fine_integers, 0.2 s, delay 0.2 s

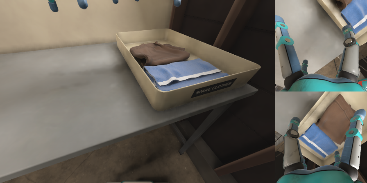R 586 -67 1038, 9 14 -99, 34 -93 -10, 126, tips 0 -72 123, 92 0 112, 0 73 123, -93 0 112. L 492 128 1035, 14 -5 -99, 31 -95 9, 126, tips 0 73 123, 97 0 108, 0 -73 123, -97 0 108. Base. Head 0 43. Camera 160 0 1045, 73 0 -68, 0 -100 0
58559,-6694,103835,-29685,-5183,-1661,12610,0,-7220,12348,9230,0,11196,0,7308,12327,-9265,0,11168,49237,12787,103533,30231,4839,1985,12610,0,7250,12320,9665,0,10820,0,-7290,12307,-9660,0,10824,0,0,0,10,7505

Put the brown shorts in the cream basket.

58588,-6695,103794,-29687,-5182,-1656,12610,0,-7224,12344,9615,0,10810,0,7298,12334,-9599,0,10847,49277,12788,103499,30230,4844,1987,12610,0,7241,12324,9662,0,10833,0,-7286,12367,-9656,0,10836,-10237,0,0,-5,7499
